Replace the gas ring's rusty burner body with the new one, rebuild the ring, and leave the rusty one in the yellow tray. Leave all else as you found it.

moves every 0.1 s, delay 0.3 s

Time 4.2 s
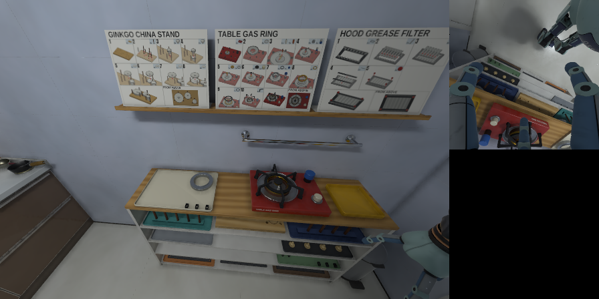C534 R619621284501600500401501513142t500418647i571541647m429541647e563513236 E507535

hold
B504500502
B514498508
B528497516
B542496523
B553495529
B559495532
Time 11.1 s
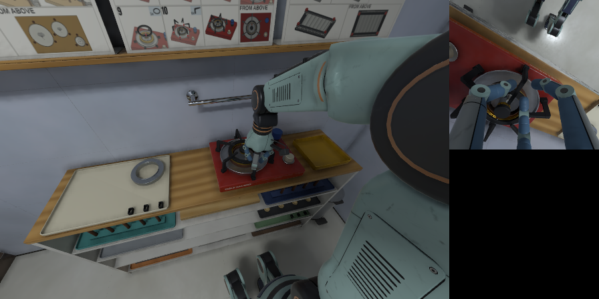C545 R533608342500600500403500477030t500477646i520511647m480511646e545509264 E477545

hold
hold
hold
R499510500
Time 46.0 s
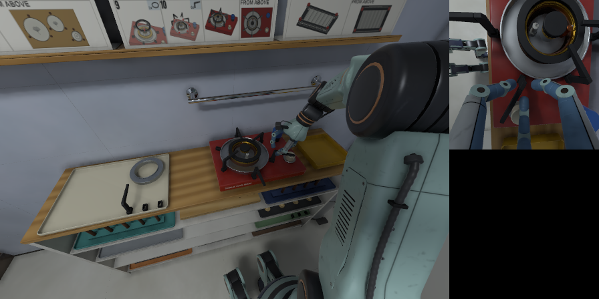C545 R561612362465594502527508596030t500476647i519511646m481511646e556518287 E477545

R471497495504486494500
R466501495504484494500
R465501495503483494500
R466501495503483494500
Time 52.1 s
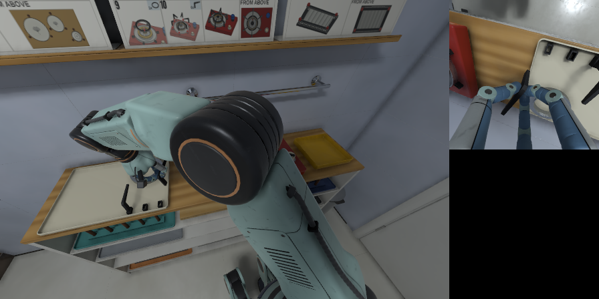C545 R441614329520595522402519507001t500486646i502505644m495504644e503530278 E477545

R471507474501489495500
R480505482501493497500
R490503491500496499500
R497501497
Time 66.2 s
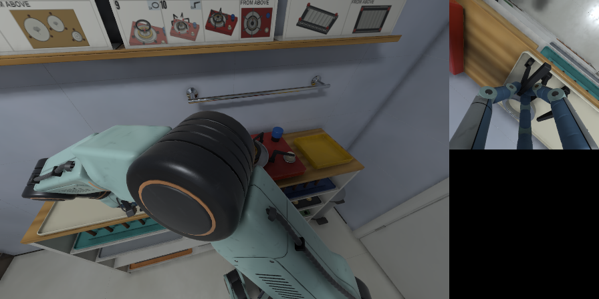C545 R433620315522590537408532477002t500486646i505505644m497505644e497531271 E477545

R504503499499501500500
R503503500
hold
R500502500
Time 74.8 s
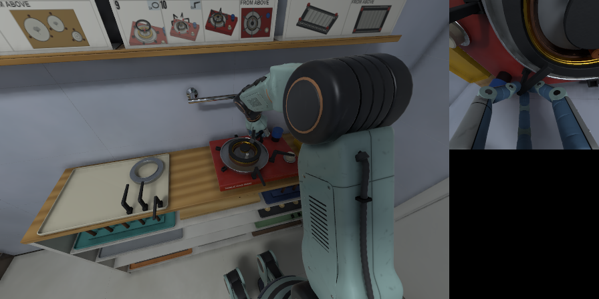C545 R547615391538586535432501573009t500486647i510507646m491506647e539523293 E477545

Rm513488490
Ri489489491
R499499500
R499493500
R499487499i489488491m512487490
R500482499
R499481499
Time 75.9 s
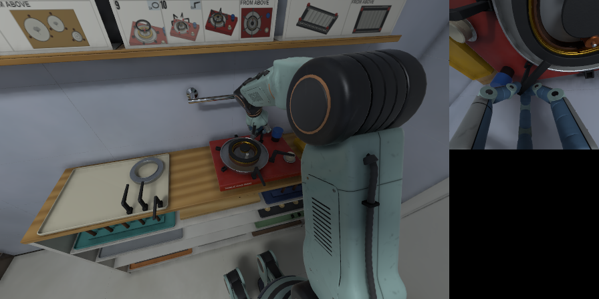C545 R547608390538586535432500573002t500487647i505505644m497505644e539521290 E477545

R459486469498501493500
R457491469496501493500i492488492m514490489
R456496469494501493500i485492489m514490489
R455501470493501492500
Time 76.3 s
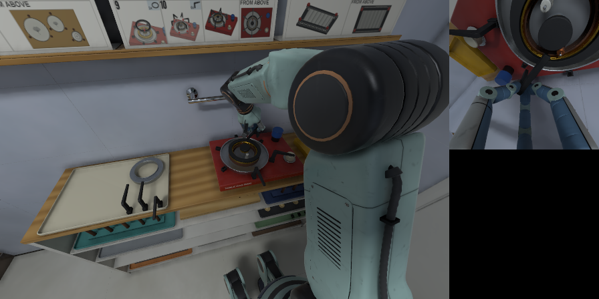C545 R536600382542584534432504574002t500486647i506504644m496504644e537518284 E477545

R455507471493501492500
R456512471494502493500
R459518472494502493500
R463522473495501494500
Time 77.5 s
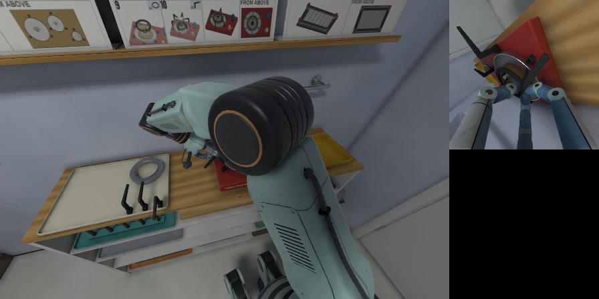C545 R494609352563576519439532573003t500486647i507504644m496505644e514528287 E477545

R503498505494508509500
R502498504494507508500
hold
R500500501499502501500
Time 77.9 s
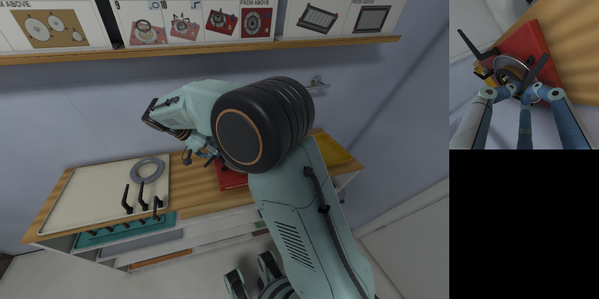C545 R495608353560579513441532574003t500486647i507504644m496505644e515528288 E477545

hold
hold
hold
R501501498
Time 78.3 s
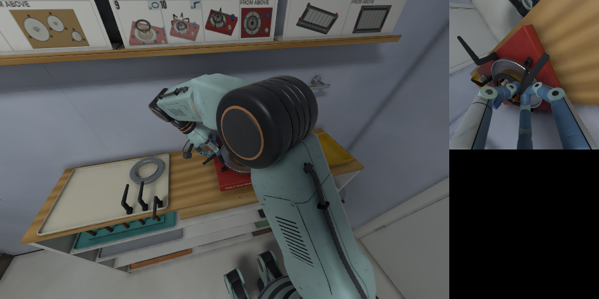C545 R495608354554584505444532577003t500486647i507504644m496505644e516529290 E477545

R503502496
R504502496
R503503496
R503503496501499500500
R503503496
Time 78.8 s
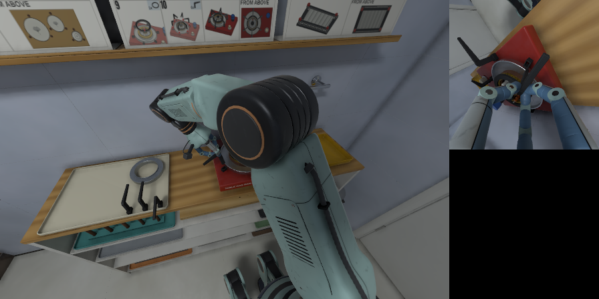C545 R495609353554584505444532577003t500486647i507504644m496505644e517528289 E477545

R503502496
R502503496
R501503498
hold
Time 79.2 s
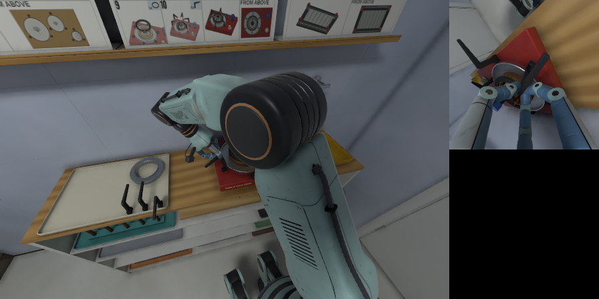C545 R497610351554584506444531577003t500486647i507504644m496505644e518527288 E477545

R500502500
R500503500
R500503500
R500502500
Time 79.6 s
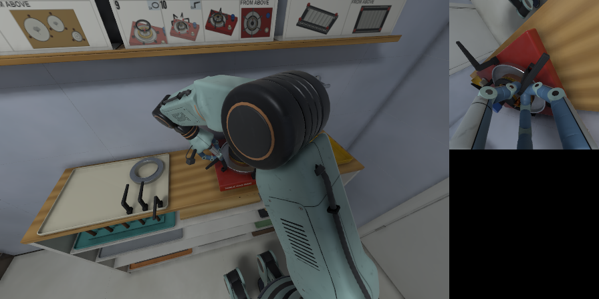C545 R497611350554584506444531577003t500486647i507504644m496505644e518526288 E477545

R500499500
hold
hold
hold
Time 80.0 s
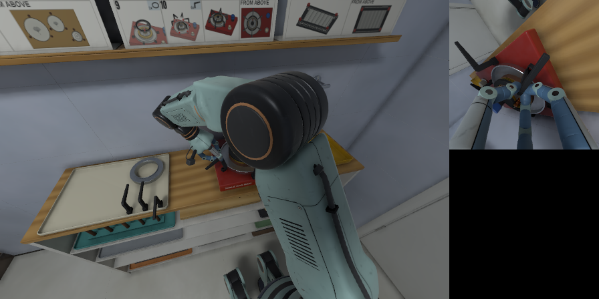C545 R497612351554584506444531577003t500486647i506504644m496505644e518527288 E477545

R500500500
hold
R499500500501500501500
R495500499501500503500
R495500499501500505500
R498500499502500507500
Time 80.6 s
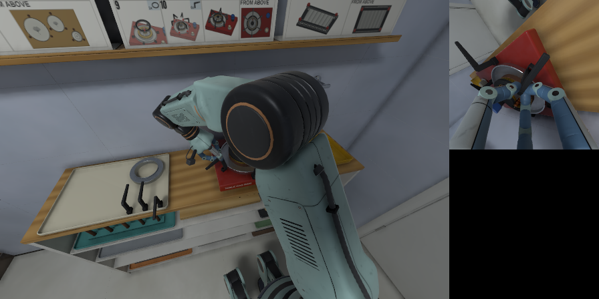C545 R497612351554584506444531577003t500486647i507505644m496505644e518526288 E477545

R503500498503500510500
R507499497503500513500
R510499498503500513500
R510500499503500510500
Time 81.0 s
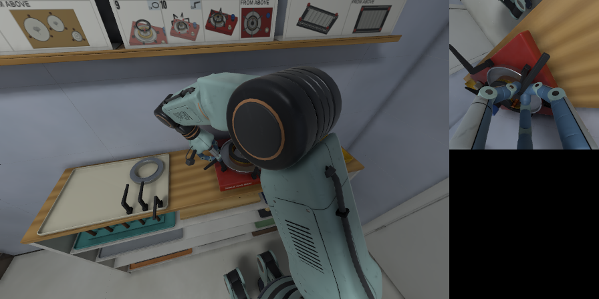C545 R496612350547588509441524577003t500487647i507505644m496505644e520525286 E477545

R508501499502500507500
hold
hold
hold
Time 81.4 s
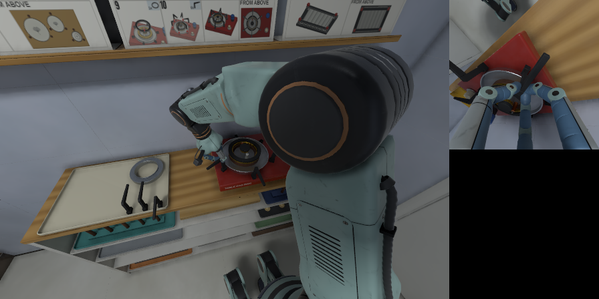C545 R499612349532594513438510578003t500487646i507505644m496505644e528518280 E477545

R500501501499501499500
R501503501
R502505501
R502505500t500514493i489493493m510491493
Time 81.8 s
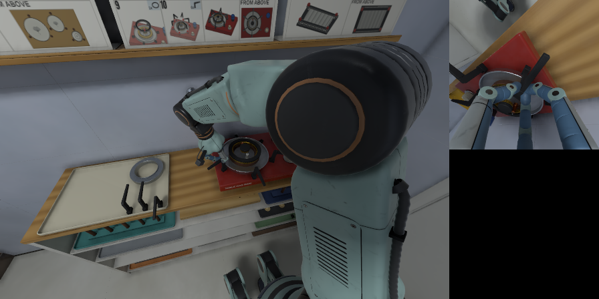C545 R500613349531594513438509578003t500487646i507505644m496505644e530517279 E477545

Rt500505498i496498498m504497498
Rt500499500i501501500m499501500
Rt500497500i503502500m497502500
Rt500496500i504502500m496502500
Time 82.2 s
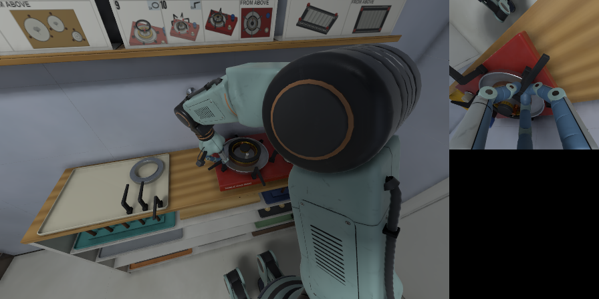C545 R501614350531594512439510579003t500486647i507505644m496505644e529518280 E477545

Rt500491499i509505501m489505501
Rt500493500i509504502m488504502
Rt500497500i507503502
Ri504502501m494501501
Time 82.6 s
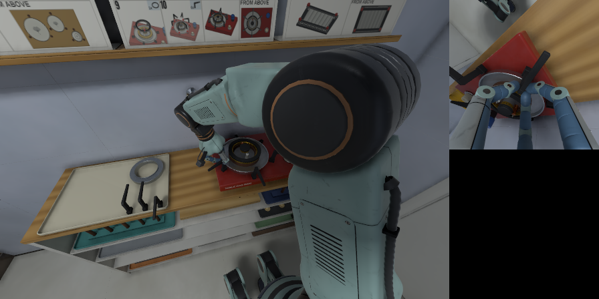C545 R501614350531594512439510579012t500482647i511507645m493508645e529518280 E477545

hold
R499499499
R496490496
R494480493
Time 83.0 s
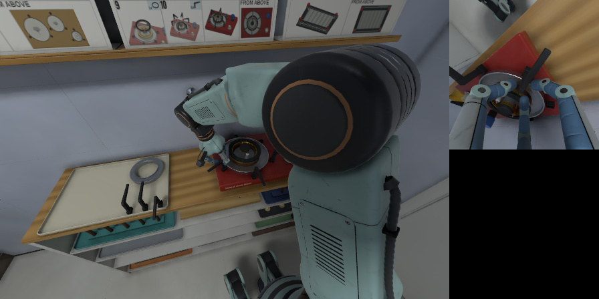C545 R501614350531594512439510579028t500477647i519511646m481511646e529518280 E477545

R498476495499500502500
R505478501498499504500
R519488515497498507500
R532498527497498510500
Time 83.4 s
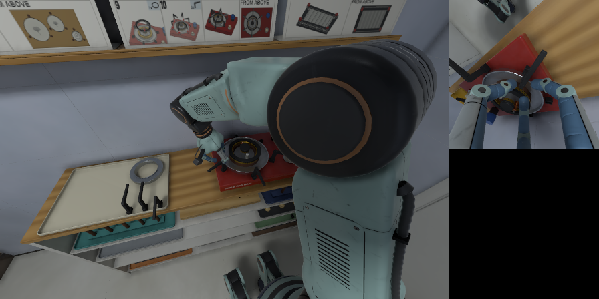C545 R499609348531594512439510578030t500477647i520511647m480511647e530517278 E477545

R538503533497498511500
R538504533497498511500
R537508532496498511500
R534512530496498510500
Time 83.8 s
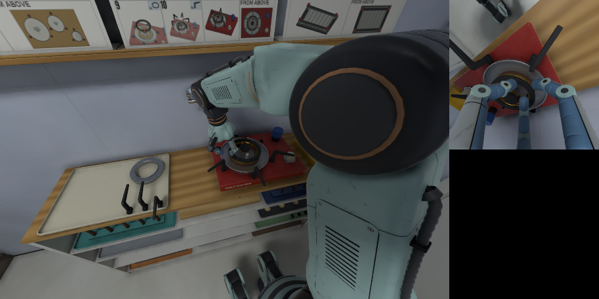C545 R508605355519598509436506576030t500477647i520511647m480511647e535515277 E477545

R527514524496498507500
R519513516496498504500
R509507507
hold
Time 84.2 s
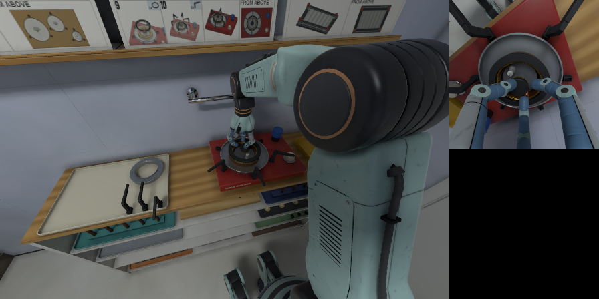C545 R523609368503600503433500574030t500477647i520511647m480511647e539518285 E477545

hold
hold
Rt500499500i501500500m499501500
Rt500487503i512507503m488507503
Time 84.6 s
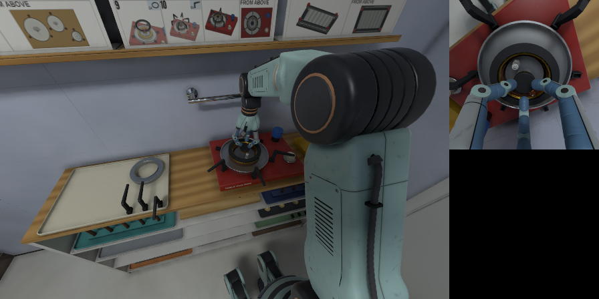C545 R527611371501600500432501573030t500477647i520511647m480511647e540521290 E477545

Rt500456503i537521503m463522503
Rt500436493i560535492m443533493
Rt500436480i560535480m441534481
Rt500457478i541524478m458524478
Rt500479485
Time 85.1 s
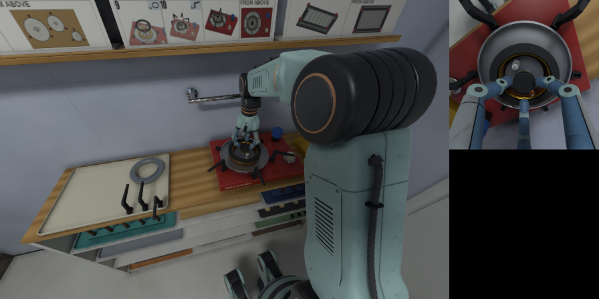C545 R527611371501600500432501573063t500459651i534519650m466519650e540521290 E477545

hold
hold
hold
R500510500500500501500t500505504i494497504m506497504
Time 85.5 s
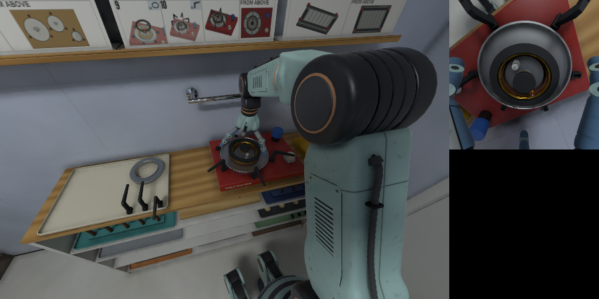C545 R527611371501600500432501573142t500396633i593554631m407554631e540521290 E477545

R500520499t500512510i489493508m511494508
R500522499t500512510i489493508m511494508
R500518499t500502501i498499501m502499501
R500511500t500507504i490495506m510494506
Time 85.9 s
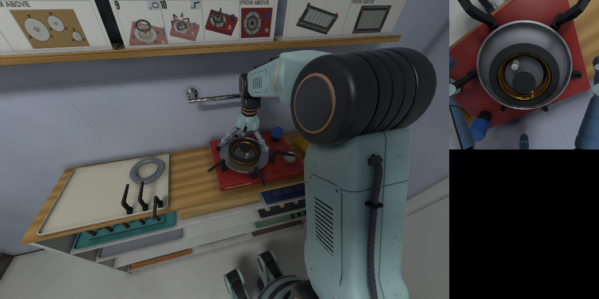C545 R527613371501600500432500573142t500393628i594554630m406554630e540521290 E477545

R500505500t500504503i496498504m505497504
Rt500503502
R500500500t500502502i498498502m502499502
Rt500503503i494497504m503498503
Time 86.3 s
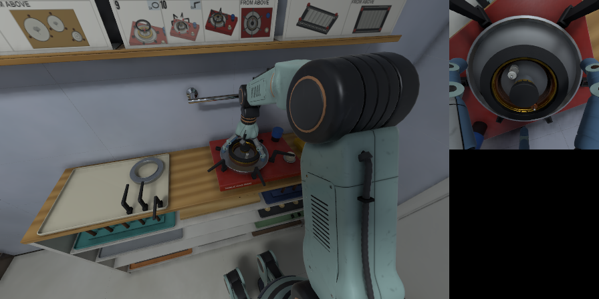C545 R527621371500600500432500573142t500402636i584549637m416549637e540522293 E477545

Ri494497504m504498503
Rt500505503i496497503m504497503
Rt500505503i496497503m505497503
Rt500505503i496497503m505497503
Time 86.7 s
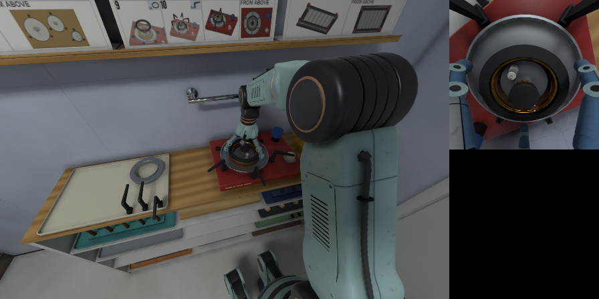C545 R527621371500600500432500573142t500407640i579545641m421546641e540523293 E477545

Rt500504502i495498502m504498503
Rt500504502i495497501m504498502
Rt500504502i496498501m504498501
Rt500504501i501501500m505497500
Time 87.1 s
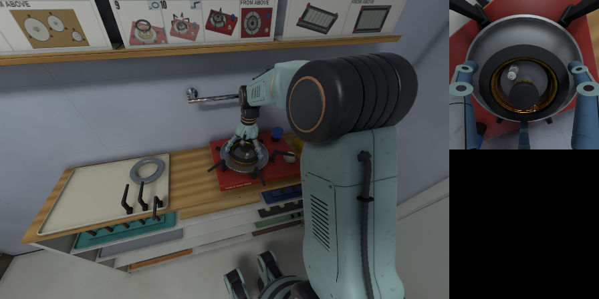C545 R527621371500600500432500573142t500413644i573542645m426543645e540523293 E477545

Rt500504501m504498500
Rt500504500m499500500
Rt500505502i489493503m509495503
Rt500512504i479488505m519488505
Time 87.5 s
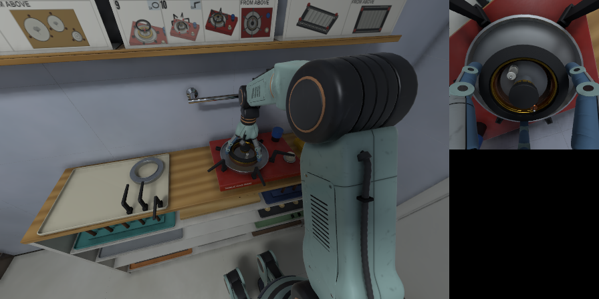C545 R527621371501600500432500573142t500418646i571541646m431540646e540523293 E477545

Rt500518506i473484506m528484505
R500499500t500519505i475486505
R500496500m526486504
R500491500
R500481500
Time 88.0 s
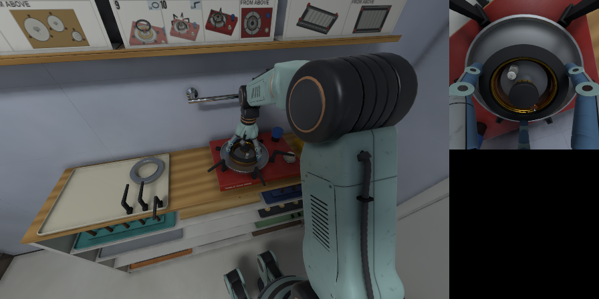C545 R527621371501600500432500573141t500420647i568539647m433538647e540523293 E477545

R498474499
R487472494
R473476488
R461483483
